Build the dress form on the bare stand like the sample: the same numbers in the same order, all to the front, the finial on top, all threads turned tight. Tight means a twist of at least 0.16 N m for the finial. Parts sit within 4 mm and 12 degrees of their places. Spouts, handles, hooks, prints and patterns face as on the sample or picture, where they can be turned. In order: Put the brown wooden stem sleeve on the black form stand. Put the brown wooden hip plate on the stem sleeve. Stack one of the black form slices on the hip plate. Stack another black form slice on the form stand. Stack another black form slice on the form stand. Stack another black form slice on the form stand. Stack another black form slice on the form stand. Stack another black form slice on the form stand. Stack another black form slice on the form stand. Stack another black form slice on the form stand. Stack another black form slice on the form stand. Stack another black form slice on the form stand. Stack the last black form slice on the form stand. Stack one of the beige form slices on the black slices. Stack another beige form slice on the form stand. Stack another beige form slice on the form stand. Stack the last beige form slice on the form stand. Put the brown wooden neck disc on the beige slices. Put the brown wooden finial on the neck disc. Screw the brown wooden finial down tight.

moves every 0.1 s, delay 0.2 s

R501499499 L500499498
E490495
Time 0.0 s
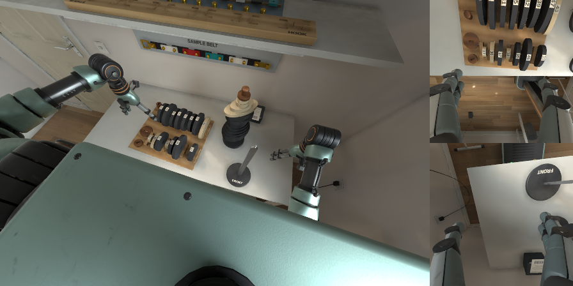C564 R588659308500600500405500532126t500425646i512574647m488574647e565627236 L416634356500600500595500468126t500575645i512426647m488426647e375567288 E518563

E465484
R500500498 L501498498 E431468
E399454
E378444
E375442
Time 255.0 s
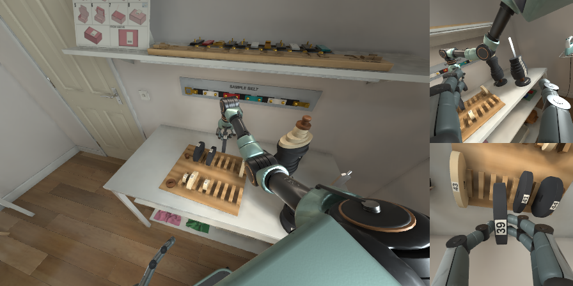C543 R517635410498598519401496512016t500482644i512515646m488515646e543600326 L482618262583495556553540425126t500575645i512426647m488426647e463611155 E474543

R492482505507495499500
R497490502504497499500
hold
hold
hold
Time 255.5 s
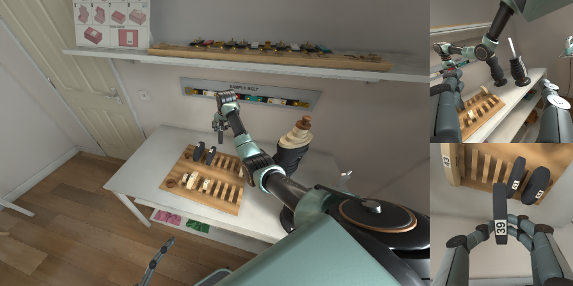C543 R511623414496594535400496499016t500482644i512515646m488515646e540600325 L482618262583495556553540425126t500575645i512426647m488426647e463611155 E474543

hold
B495501498
B485503495
B474506491
R501495494 B463509488
R501495494 B454511485
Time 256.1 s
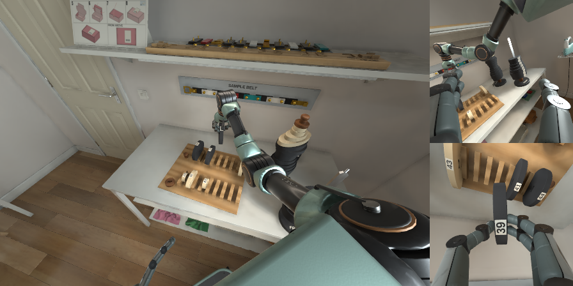C544 R512624413496594534400496499016t500482644i512515646m488515646e540600324 L483618261583495556553539425126t500575645i512426647m488426647e463611154 E474543

B447513482
B440514480
B436516479
B434516478
B433517476
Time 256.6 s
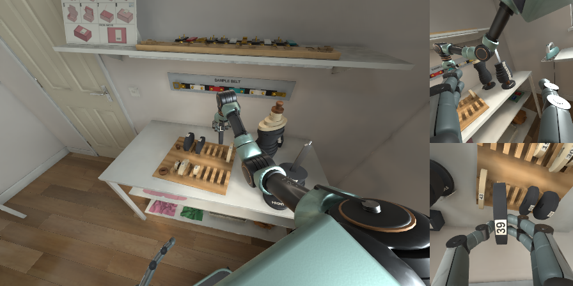C543 R512624414496594535400496499016t500482644i512515646m488515646e538600328 L482618261583495556553540425126t500575645i512426647m488426647e462610158 E474543

B435516478
B437516479
B440514480
B448512482
B456510485
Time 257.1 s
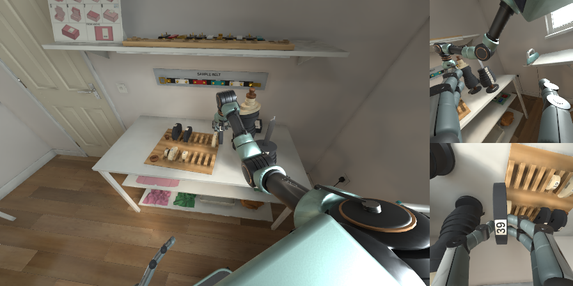C543 R511624414495594535400496499016t500482644i512515646m488515646e538600329 L482618262583495556553540425126t500575645i512426647m488426647e462611159 E474543

B466508488
B476506491
B486504495
hold
hold
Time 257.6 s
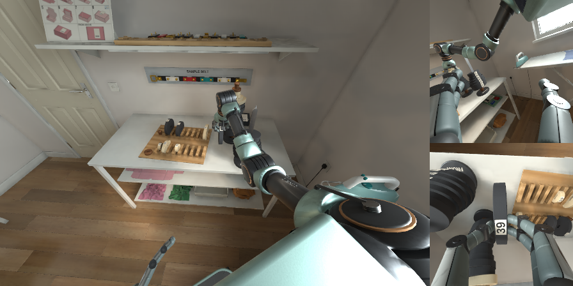C543 R511623415495593535400496499016t500482644i512515646m488515646e539600327 L482618262583495556553540425126t500575645i512426647m488426647e462611157 E474543

hold
hold
hold
hold
hold
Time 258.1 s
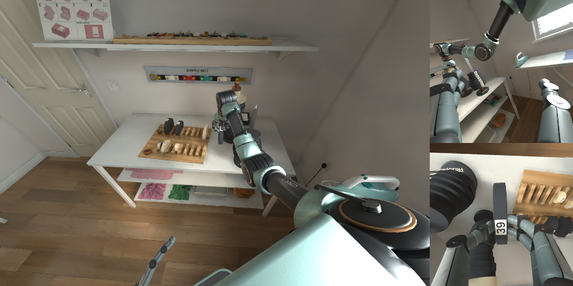C543 R511624414496594535400496499016t500482644i512515646m488515646e540600325 L482618262583495556553540425126t500575645i512426647m488426647e463611155 E474543

hold
hold
hold
R498491501503498500500
R495482503507495499500
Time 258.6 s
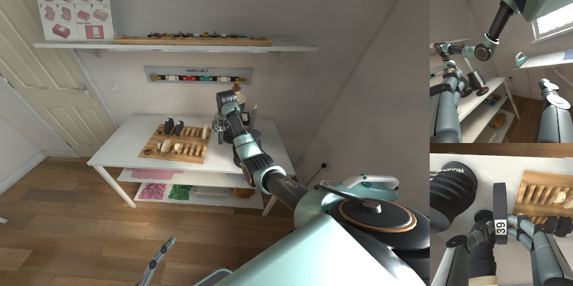C543 R511624414496594535400496499016t500482644i512515646m488515646e540600325 L482618262583495556553540425126t500575645i512426647m488426647e463611155 E474543

R493473505511493498500m500478490
R492469505513492497500
R492465506515492497500
R495463506516492496500
R498462505516492495500
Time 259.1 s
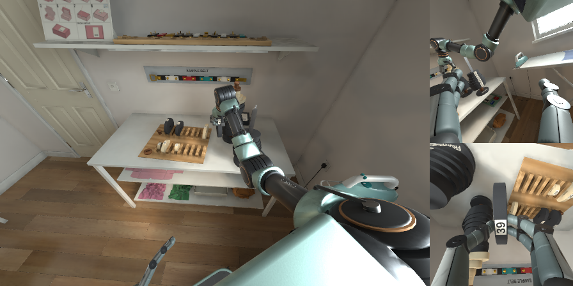C543 R508612417494587549401500488016t500482644i512515646m488515646e538601325 L482618262583495556553540425126t500575645i512426647m488426647e463611155 E474543

R500462503516492495500
R503463502516493494500
R505465501516494493500
R508466500516495492500
R511467499516495491500
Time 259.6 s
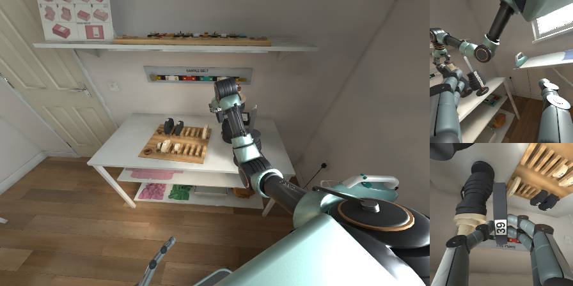C543 R508594420493572570404513477016t500482644i512515646m488515646e537602323 L482618262583495556553540425126t500575645i512426647m488426647e463611155 E474543

R515468497516496490500
R518470495516497490500
R520473494515498489500
R521475493514499488500
R523477492514500487500
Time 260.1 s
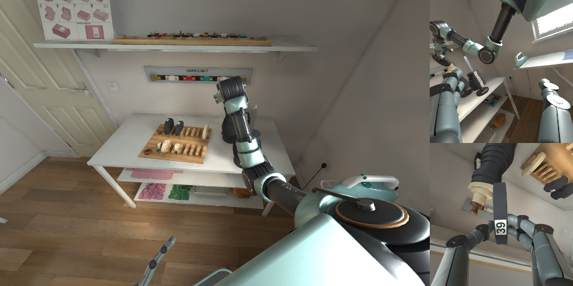C543 R515576420497547588411538476016t500482644i512515646m488515646e540606321 L482618262583495556553540425126t500575645i512426647m488426647e463611156 E474543

R524480491513500487500
R525483490512500486500
R527485489512501485500
R526489488511501485500
R525491487510501484500
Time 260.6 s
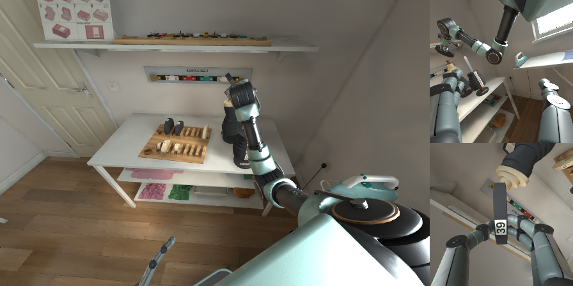C543 R528565416506525597424564488016t500482644i512515646m488515646e550611318 L482618262583495556553540425126t500575645i512426647m488426647e463611156 E474543

R524493487509501483500
R522496487507501483500
R520499487506501483500
R519501487505500483500
R517504488504500482500
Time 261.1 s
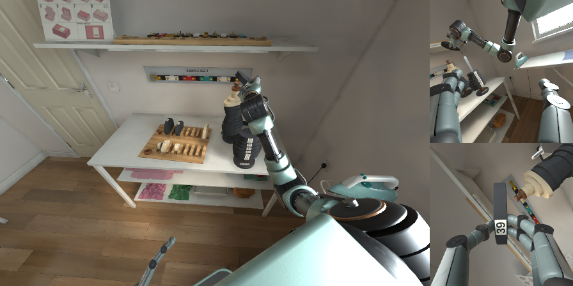C543 R541561410512507599447585501016t500482644i512515646m488515646e568615312 L482618262583495556553540425126t500575645i512426647m488426647e462611156 E474543

R516507488503499482500
R514510489502498481500
R513513490500498482500
R511515491498498483500
R509516492497497484500
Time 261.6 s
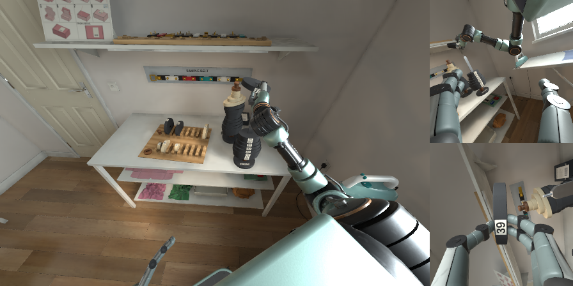C543 R549565405510497599477597505016t500482644i512515646m488515646e591611303 L482618262583495556553540425126t500575645i512426647m488426647e462611156 E474543

R507514495498498488500
R506510497498499492500
R503505498498499496500
hold
hold
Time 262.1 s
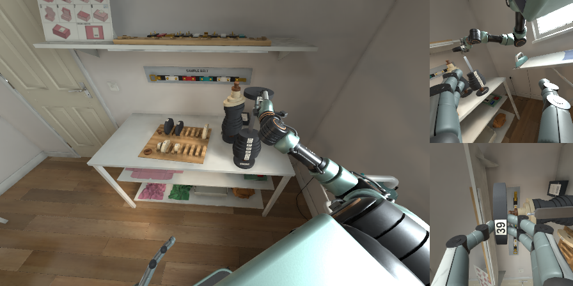C543 R553573402507500600499600500016t500482644i512515646m488515646e608600298 L482618262583495556553540425126t500575645i512426647m488426647e462611156 E474543

R499499499t500526487i500479491m500477489
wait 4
R499498498
hold
hold
hold
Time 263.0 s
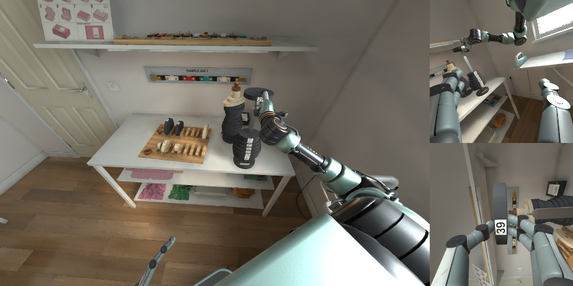C543 R553573402506500600500600500016t500482644i512515646m488515646e609598298 L482618262583495556553540425126t500575645i512426647m488426647e462611156 E474543

R499509499501500499500
R498519499501500498500
R498522500
R499519500500500499500
R499511499
hold
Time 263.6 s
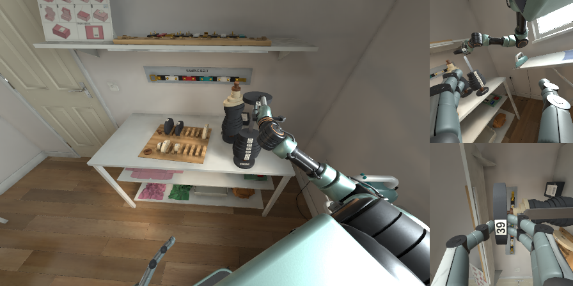C543 R553578402506500600501600500016t500482644i512515646m488515646e606603295 L482618262583495556553540425126t500575645i512426647m488426647e462611156 E474543

hold
R500498499
hold
R500500499
R500502499
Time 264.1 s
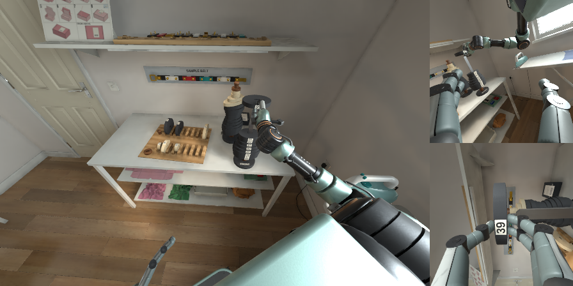C543 R553583402506500600502600500016t500482644i512515646m488515646e605606293 L482618262583495556553540425126t500575645i512426647m488426647e462611156 E474543

R500506499
R500509499
R500510499
R500509499
R499508499
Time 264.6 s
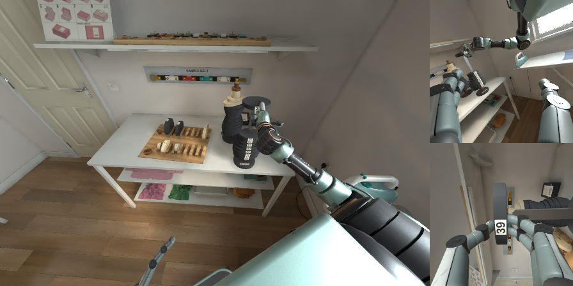C543 R553585403506500600502600500016t500482644i512515646m488515646e605607292 L482618262583495556553540425126t500575645i512426647m488426647e462611156 E474543

R499507499
R499507499
R500506499
R500503498
hold
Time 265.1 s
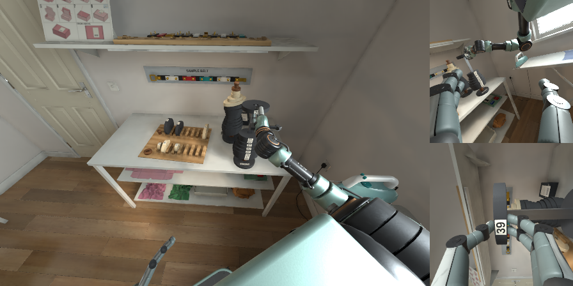C543 R553590403506500600502600500016t500482644i512515646m488515646e603610289 L482618262583495556553540425126t500575645i512426647m488426647e462611156 E474543

hold
hold
R499508499
R499518499
R500530499
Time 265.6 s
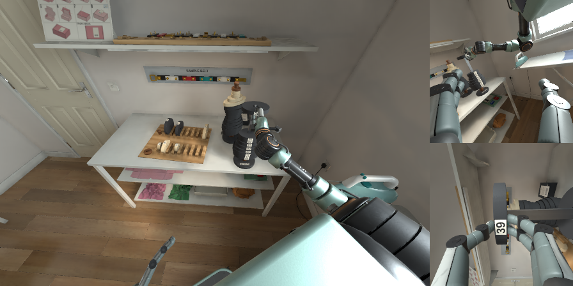C543 R553592403506500600502600500016t500482644i512515646m488515646e603610289 L482618262583495556553540425126t500575645i512426647m488426647e462611156 E474543

R500536499
R500541499
R500541499
R499536499
R500528499
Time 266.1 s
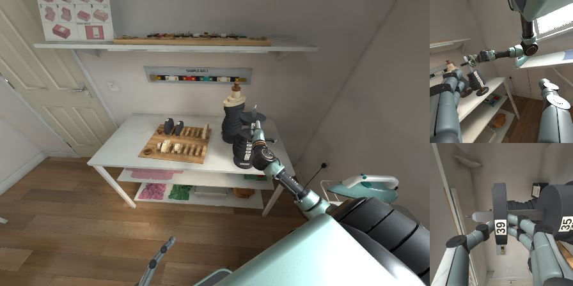C543 R553610403506500600502600500016t500482644i512515646m488515646e596619281 L482618262583495556553540425126t500575645i512426647m488426647e462611156 E474543

R500520499
R500513499
R499507499
hold
hold
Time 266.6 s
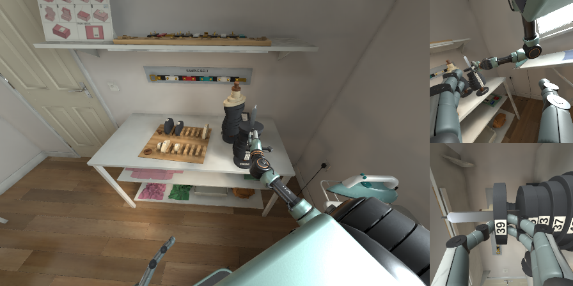C543 R553623403506500600502600500016t500482644i512515646m488515646e590624276 L482618262583495556553540425126t500575645i512426647m488426647e462611156 E474543

hold
hold
hold
R501498500
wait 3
Rt500514495i500489496m500488495
Rt500499500i500499500m500499500
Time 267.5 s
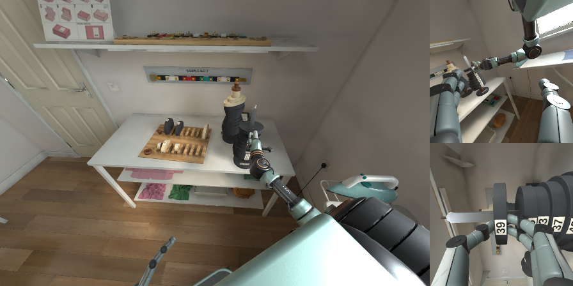C543 R553623403506500600502600500016t500482644i512515646m488515646e590624276 L482618262583495556553540425126t500575645i512426647m488426647e462611156 E474543

R500501495t500499500i500501500m500501500
R500505492t500498500i500503500m500503500
R499508492t500498500i500504500m500504500
R499508492
R499507491
R499504488t500501500
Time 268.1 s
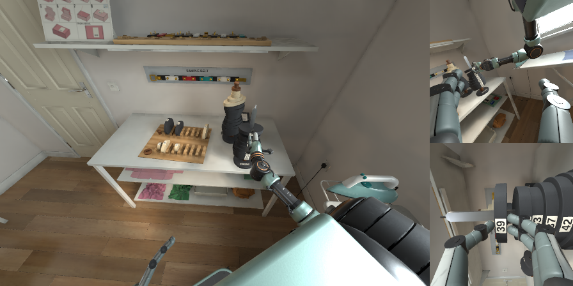C543 R553625401506500600502600500022t500479645i512519646m488518647e590624274 L482618262583495556553540425126t500575645i512426647m488426647e462611156 E474543

R499499479
R499493471500500501500
R501491471500503504500t500499500i500501500m500502500
R503490476500507508500t500498500i500502500
R505493484499510511500
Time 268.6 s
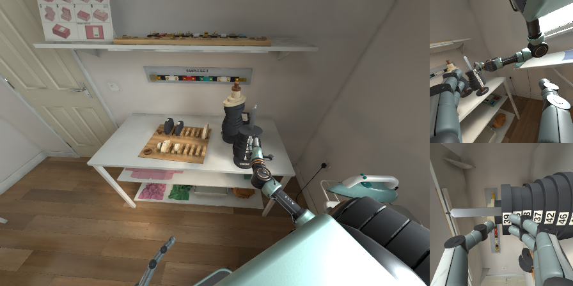C543 R553626392506500600501600500024t500479645i512520646m488520647e592624267 L482618262583495556553540425126t500575645i512426647m488426647e462611156 E474543

R507496491498511513500t500498500
R508499495498511515500
R507501497498511515500
R506503497497512515500
R505504498497512515500
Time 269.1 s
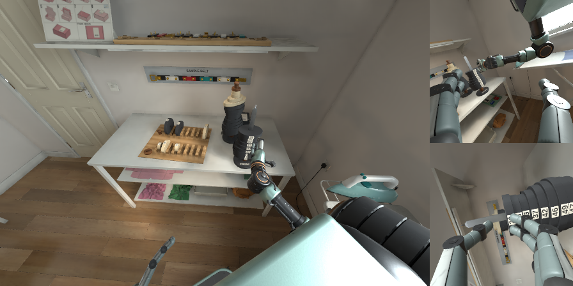C543 R556623384522505597481598499028t500477645i512522646m488522647e589626262 L482618262583495556553540425126t500575645i512426647m488426647e462611156 E474543

R503506498497511515500
R501507498496511515500
R500509499495511516500
R498510499495510515500
R495511499495510515500
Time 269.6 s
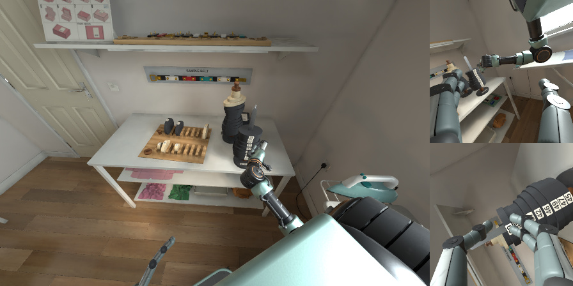C543 R559627383538519590454589501028t500477645i512522646m488522647e579630264 L482618262583495556553540425126t500575645i512426647m488426647e462611156 E474543

R493512499495510515500
R491512500494510516500
R489512500494509515500
R486513500493509516500
R484513500493508516500
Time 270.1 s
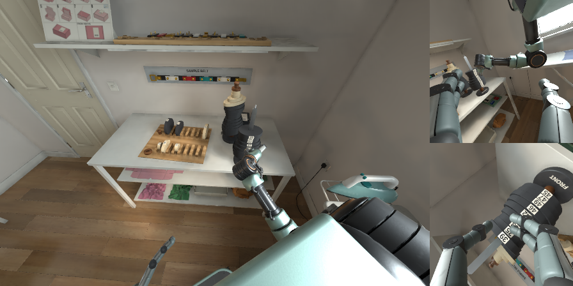C543 R557634383546539580431573504028t500477645i512522646m488522647e568632270 L482618262583495556553540425126t500575645i512426647m488426647e462611156 E474543

R481511501492508515500
R479511502492508515500
R476510502491508515500
R474510503491507515500
R472508504490507515500
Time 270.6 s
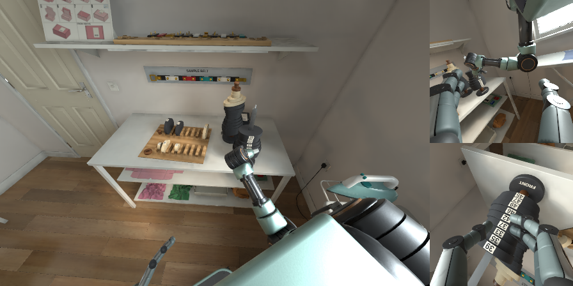C543 R547641383543562566414551507028t500477645i512522646m488522647e557632279 L482618262583495556553540425126t500575645i512426647m488426647e462611156 E474543

R471507504490507515500
R471504505489506514500
R470503506488506514500
R471500508488506514500
R472499510487507513500
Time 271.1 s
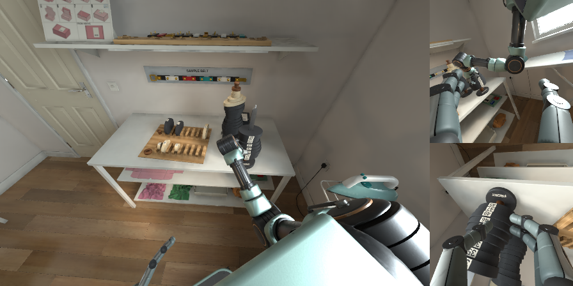C543 R532646385531582548405529512028t500477645i512522646m488522647e547628291 L482618262583495556553540425126t500575645i512426647m488426647e463611156 E474543

R478497511488507511500
R483496512489506510500
R489496510491505508500
R495496507493504505500
R499497503
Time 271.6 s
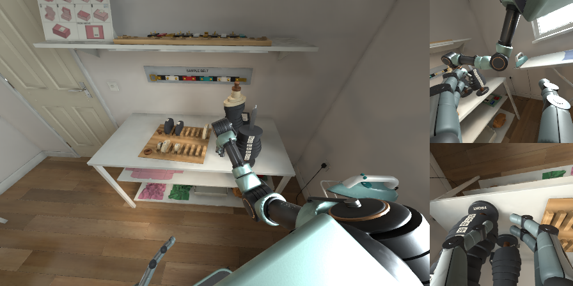C543 R519646390516596525403511519028t500477645i512522646m488522647e540618307 L482618262583495556553540425126t500575645i512426647m488426647e463611156 E474543

R500498501499501501500
R500499499
hold
hold
B505500502
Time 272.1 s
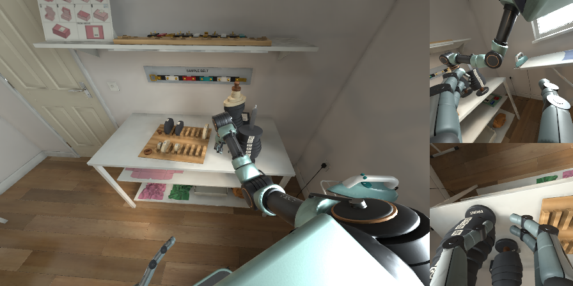C543 R517646392512598518403508523028t500477645i512522646m488522647e540614313 L482618262583495556553540425126t500575645i512426647m488426647e463611156 E474543

B513500505
B523499509
R498501502500500500500 B532499513
B540499516
B548500519
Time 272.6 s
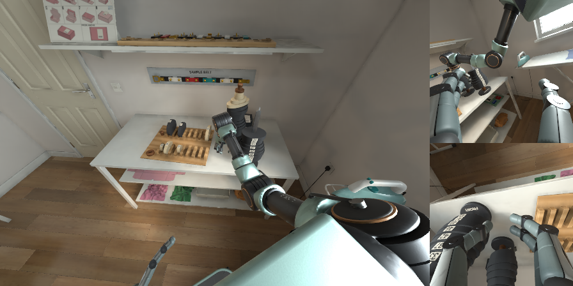C543 R517645393512598519403508523028t500477645i512522646m488522647e540614312 L482618262583494556553540425126t500575645i512426647m488426647e462611156 E474543

R499500501 B554500522
B560500525
B564499526
B569499528
B570500528
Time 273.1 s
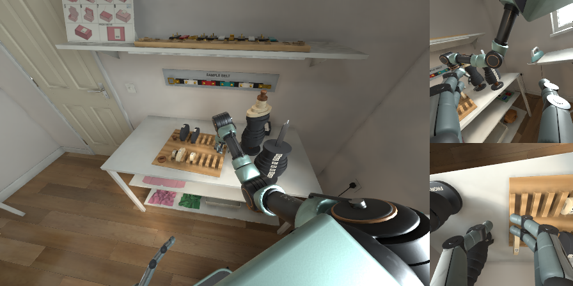C543 R517646392512598518403508523028t500477645i512522646m488522647e542614309 L482618262583495556553540425126t500575645i512426647m488426647e463611153 E474543

B572500529
B572500529
B570500529
B566500527
B562500525
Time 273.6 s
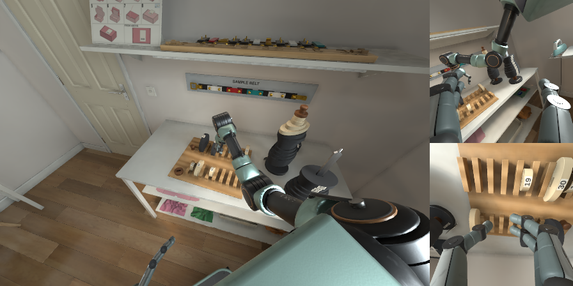C543 R517646392512598518403508523028t500477645i512522646m488522647e540614312 L482618262583495556553540425126t500575645i512426647m488426647e462611156 E474543

B556499523
B551499521
B541499517
B534500514
B525500510
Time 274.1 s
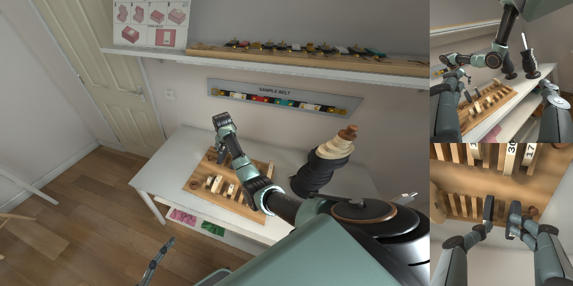C543 R517646391512598518403508523028t500477645i512522646m488522647e540614311 L482618261583495556553540425126t500575645i512426647m488426647e463611155 E474543

B517500507
hold
hold
hold
hold
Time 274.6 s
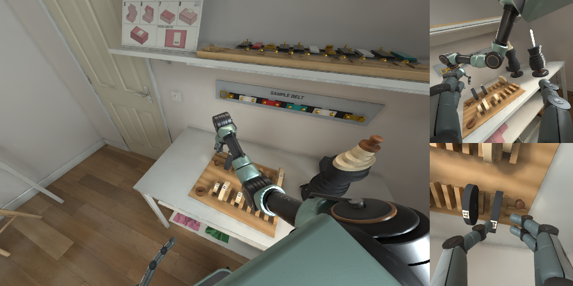C543 R517646391512598518403508523028t500477645i512522646m488522647e541614311 L483618261583495556553540425126t500575645i512426647m488426647e463610154 E474543

hold
hold
R500499504498502502500
R501497507495504503500 L501499498
R505496512493507505500
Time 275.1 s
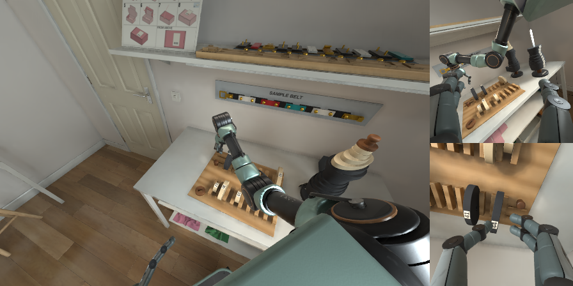C543 R517646392512598518403508523028t500477645i512522646m488522647e540614312 L482618262583495556553540425126t500575645i512426647m488426647e463611156 E474543

R510496516492510506500
R516497519492511507500
R519498518493511506500
R519499513495509505500
R515499508497507503500
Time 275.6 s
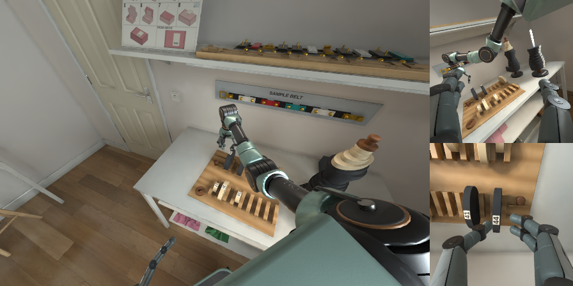C543 R522645400504600503407502537028t500477645i512522646m488522647e543604323 L482618262583495556553540425126t500575645i512426647m488426647e463611155 E474543

R508499504
hold
hold
hold
hold
